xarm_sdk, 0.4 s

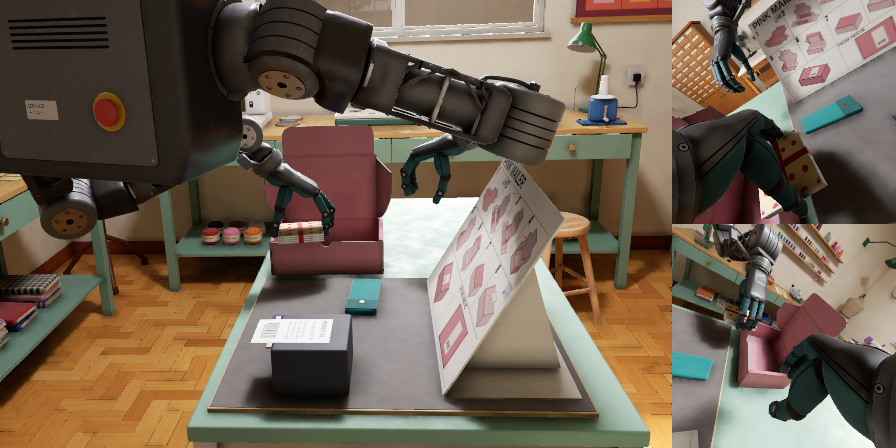R 551 -288 994, 4 17 -98, 20 96 18, 46, tips 15 17 125, 21 78 125, 4 77 125, -12 78 122. L 423 -72 937, -1 1 -100, -45 89 1, 88, tips 15 8 124, 21 -94 125, 4 -95 125, -13 -96 122. Base. Camera -751 -615 1362, 88 35 -31, 36 -93 -3
right.set_servo_cartesian([550.7, -288.1, 993.6, 169.9, 0.3, 168.4])
right.set_gripper_position(403)
right.move_thumb(15.0, 16.8, 124.5)
right.move_index(21.3, 77.6, 125.5)
right.move_middle(3.8, 76.9, 125.4)
right.move_ring(-12.3, 78.0, 121.6)
left.set_servo_cartesian([422.7, -71.7, 936.8, 179.5, -0.2, -153.4])
left.set_gripper_position(777)
left.move_thumb(15.1, 8.2, 124.1)
left.move_index(20.9, -94.1, 125.0)
left.move_middle(4.0, -95.0, 124.8)
left.move_ring(-12.8, -95.7, 121.7)
base.move(0.0, 0.0, 0.0)

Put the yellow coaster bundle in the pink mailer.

right.set_servo_cartesian([550.8, -288.1, 993.7, 169.8, 0.3, 168.4])
right.move_thumb(15.1, 17.0, 124.6)
right.move_middle(3.7, 76.2, 124.8)
right.move_ring(-12.3, 78.1, 121.6)
left.set_servo_cartesian([513.8, -88.3, 933.0, 179.8, 0.0, -155.3])
left.set_gripper_position(643)
left.move_thumb(15.2, -9.3, 127.2)
left.move_index(21.2, -81.6, 125.2)
left.move_middle(4.1, -89.4, 124.8)
left.move_ring(-12.7, -94.1, 121.8)
base.move(0.0, 0.1, 0.0)
